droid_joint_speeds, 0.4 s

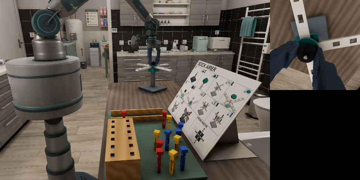R joints -2 49 86 0 45 -76, 660 25 194, 0 1 -100, -98 21 0, 35. Torso joints 337. Base. Camera -20 -1060 413, 43 85 -31, 89 -46 -1

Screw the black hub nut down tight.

[-0.03, 0.02, -0.05, 0.03, 0.03, 1.36, 0.72, 0.000, 0.000, 0.000, 0.000]
